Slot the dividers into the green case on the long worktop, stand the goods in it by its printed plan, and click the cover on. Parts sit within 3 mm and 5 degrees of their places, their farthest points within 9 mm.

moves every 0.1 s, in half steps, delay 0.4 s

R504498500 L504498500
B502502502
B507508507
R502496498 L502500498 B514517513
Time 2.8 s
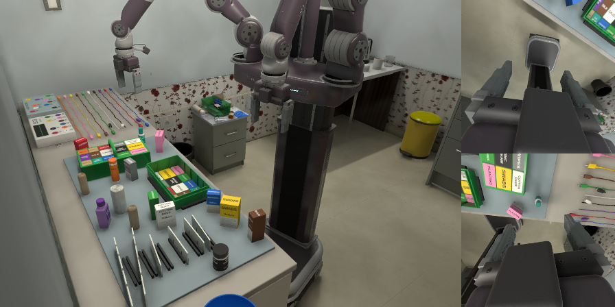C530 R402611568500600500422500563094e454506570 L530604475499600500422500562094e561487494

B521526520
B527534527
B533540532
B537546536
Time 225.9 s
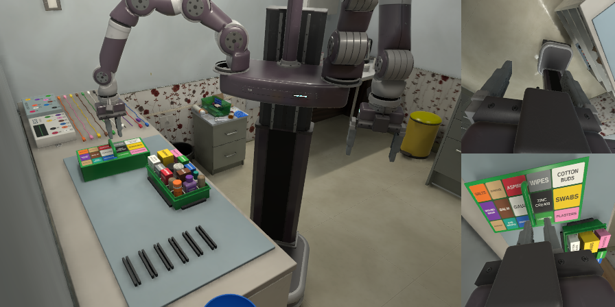C530 R394642526501600499587499549023e432525531 L591604432500600500404500528094e592491475

hold
hold
R502498500
hold
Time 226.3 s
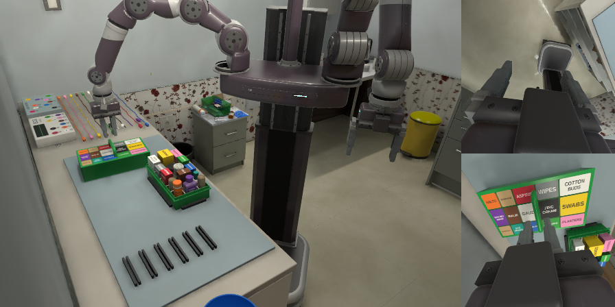C530 R391642527500600500588500548023e431527532 L591604432500600500404500528094e592491475

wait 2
R504512500
R502528500
R502546500500502500500
R502558500
R502552500
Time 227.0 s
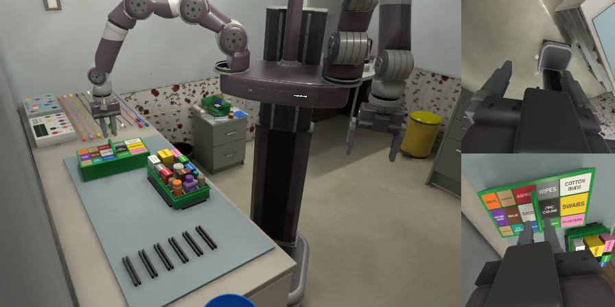C530 R391642527500600500588500548023e431527532 L591604432500600500404500528094e592491475

R502534500
R502514500
hold
hold
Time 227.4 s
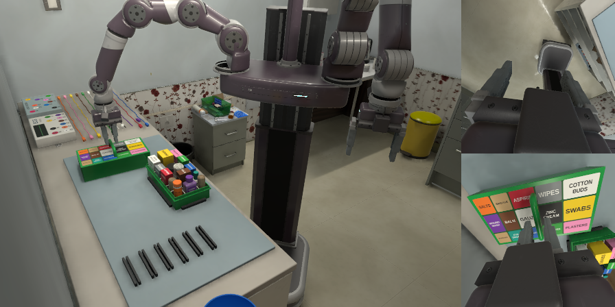C530 R391651527501600500588499548023e428535532 L591604432500600500404500528094e592491475

hold
R502498502500500500477
hold
hold
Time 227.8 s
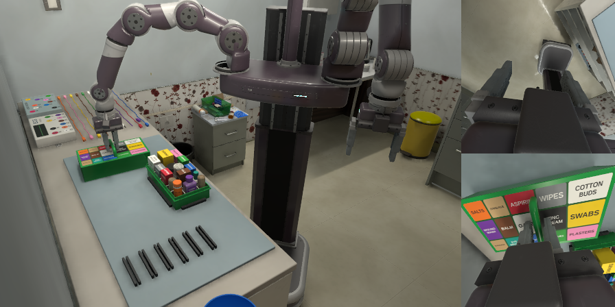C530 R391656527500600500588500548023e427539531 L591604432500600500404500528094e592491475

hold
hold
hold
hold
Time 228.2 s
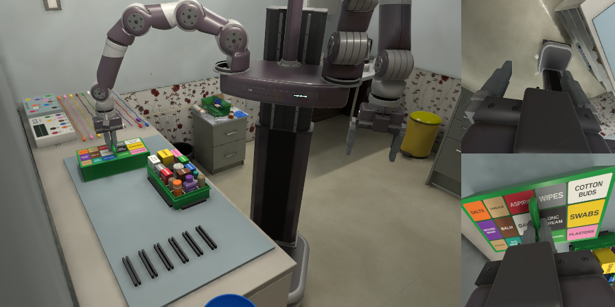C530 R391656527500600500588500548011e427539531 L591604432500600500404500528094e592491475

R502494502
R502486500
R502470500
R504448500
R510412499500496500500
R521386493500490500500
R545390481500476500500
R572414467500460500500
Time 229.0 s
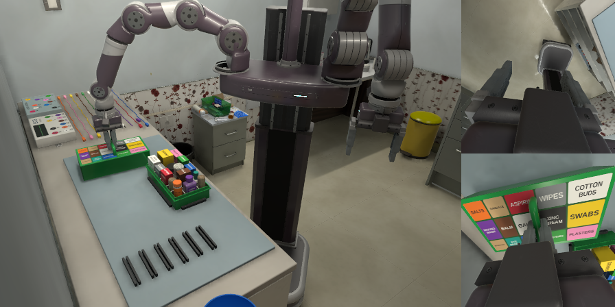C530 R390654527500600500588500548011e428537531 L591604432500600500404500528094e592491475

R591448456500442498500
R598474453500430498500
R600490453500424498500
R595496456500422498500
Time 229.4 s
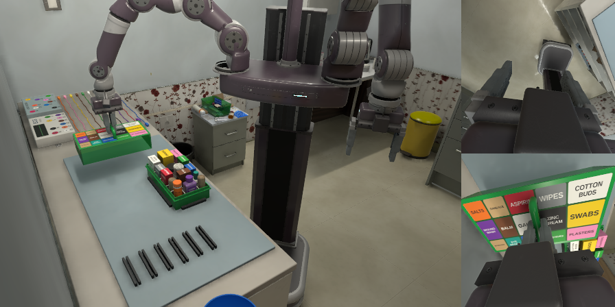C530 R395634525499600500584500555011e435519531 L591604432500600500404500528094e592491475

R593496456500422498500
R593496456500424498500
R595496456500424498500
R599496455498422500500
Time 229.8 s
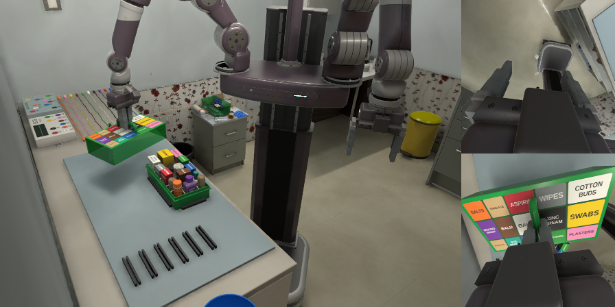C530 R413627515499600500550500587011e445508524 L591604432500600500404500528094e592491475

R603496453498424500500
R605496453500430498500
R587496462500446498500
R562496472500466498500
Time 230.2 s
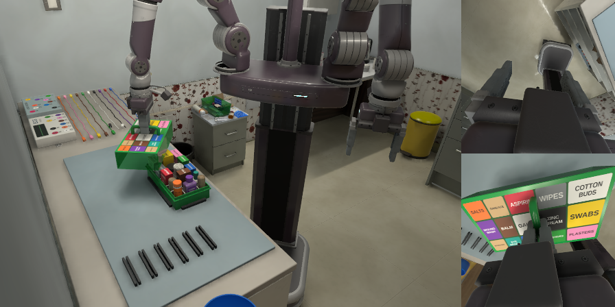C530 R432627505500600500497499600011e454504516 L591604432500600500404500528094e592491475

R533498486500484498500
R512498497
hold
hold
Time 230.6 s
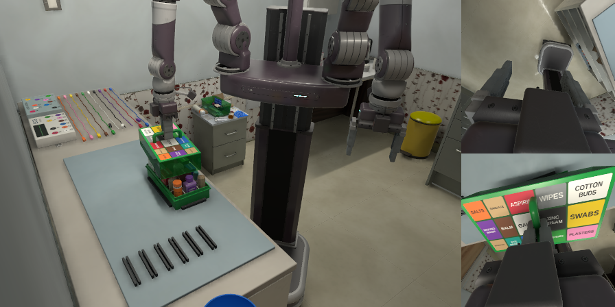C530 R451627496499600500451500587011e465501507 L592604432500600500404500528094e592491475

R500510500
R500524500
R500540502
R500552502500500502500
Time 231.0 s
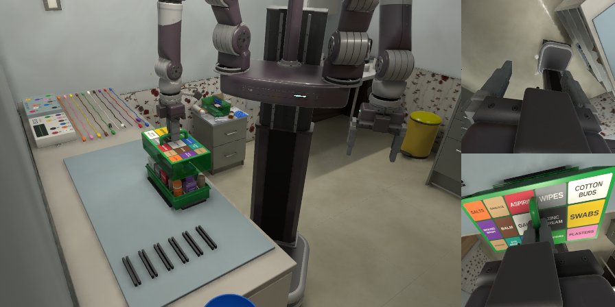C530 R455626494500600500445500583011e467501505 L591604432500600500404500528094e592491475

R502554502
R502548502
R502534502
R502522502
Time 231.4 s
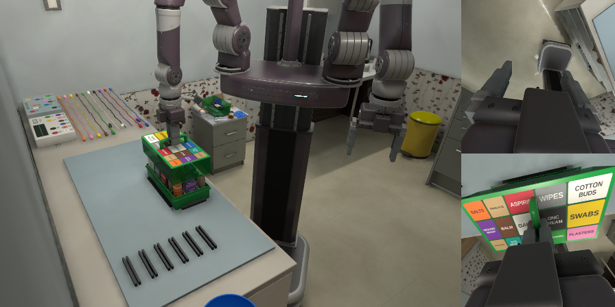C530 R455632493500600500445500583011e465505503 L592604432500600500404500528094e592491475

R502514502
R502512502
Re513510513
Re515506513
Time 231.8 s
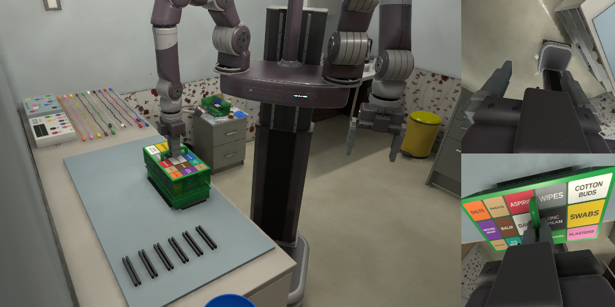C530 R455642493500600500445500584011e461515499 L591604432500600500404500528094e592491475

Re515504515
Re515504515
hold
hold
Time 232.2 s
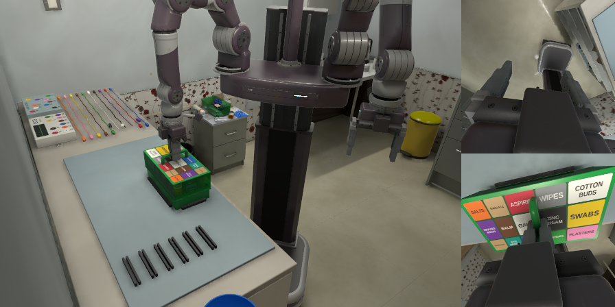C530 R455645494500600500445500584011e461518499 L591604432500600500404500528094e592491475

R500504502
R500508502
R500512502
R500516502
R500520502
R500522502
R500524500
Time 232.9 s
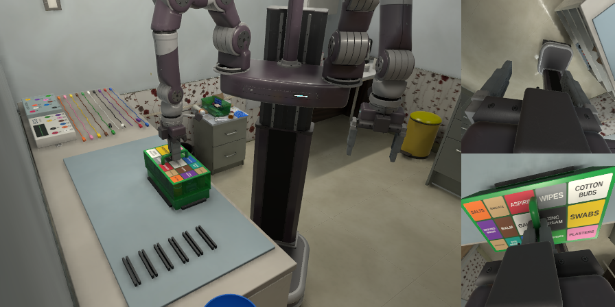C530 R455645494500600500445500584011e461518499 L592604432500600500404500528094e592491475

R500526502
hold
hold
R500518502
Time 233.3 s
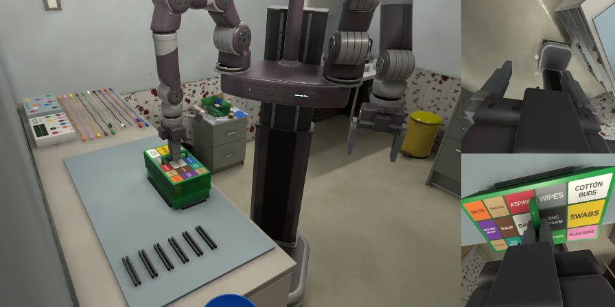C530 R455645494500600500445500584011e460518498 L592604432500600499404500528094e592491475

R500510502
R500502500
R500494500
hold
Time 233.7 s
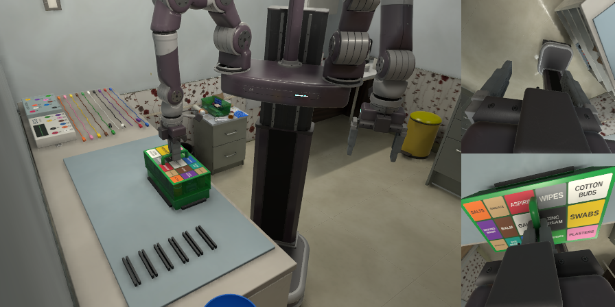C530 R455645494500600500445500583011e460518498 L592604433500600499404500528094e592492475

R502494502
hold
hold
R502496502500500500540
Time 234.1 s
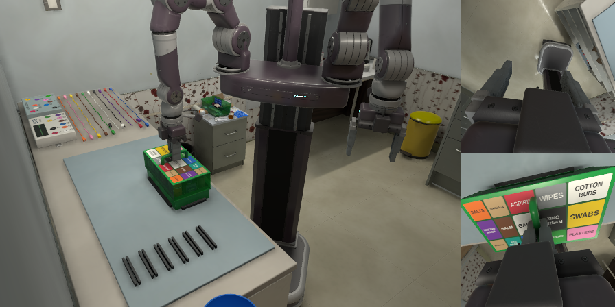C530 R455645494500600501445499583011e460518498 L591604432500600500404500528094e592492475

R502498502500500500540
R502496502500500500540
R504494504500500500513
R506482506
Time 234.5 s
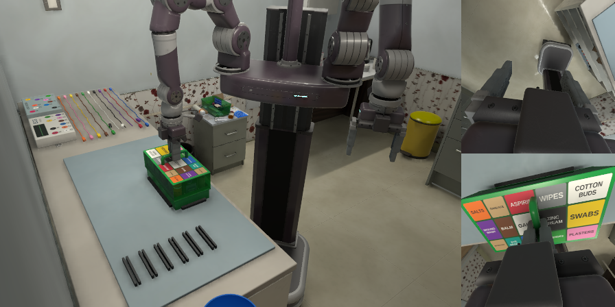C530 R455645494500600500445499583011e460518498 L591604432500600500404500528094e592491475

R511466511
R519440519
R526418526
R530406530
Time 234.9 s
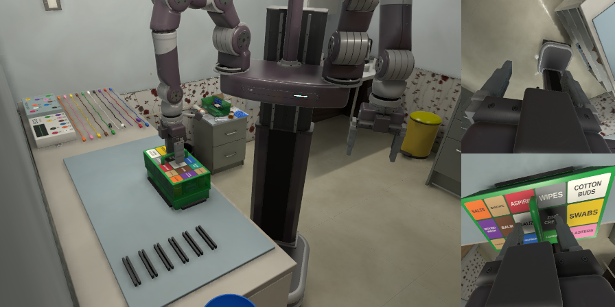C530 R455644494500600500445499583060e460517498 L591604432500600500404500528094e592491475

R528408530
R522430524
R515456515
R507478509
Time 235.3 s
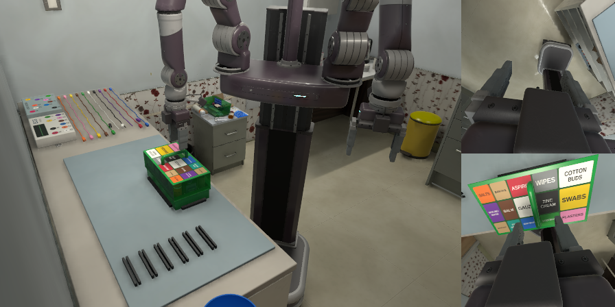C530 R459630497499600500445500584060e465506502 L591604432500600500404500528094e592491475

R502492504500500500500
hold
hold
hold
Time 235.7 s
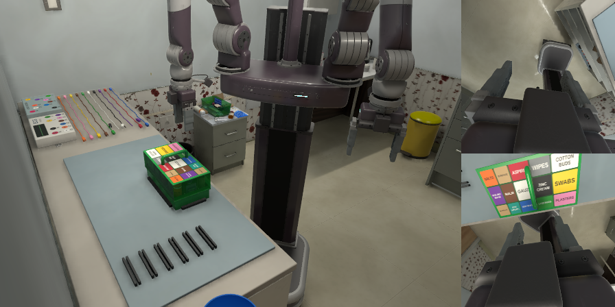C530 R463617501500600500445500583060e472492510 L592604432500600500404500528094e592491475

hold
hold
hold
hold
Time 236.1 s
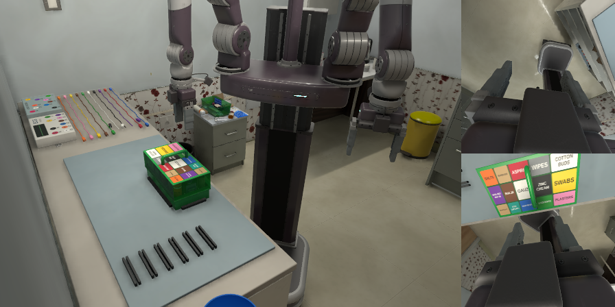C530 R463617501500600500445500584060e472491510 L591604432500600500404500528094e592491475

hold
hold
hold
hold
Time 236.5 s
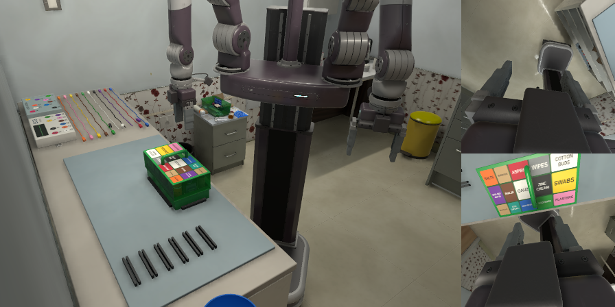C530 R463617501500600500445500584060e472491510 L591604432500600500404500528094e592491475

hold
hold
hold
hold
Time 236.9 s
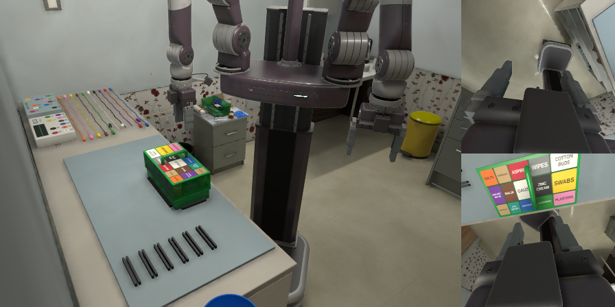C530 R463617501500600500445500584060e472491510 L591604432500600500404500528094e592491475

done
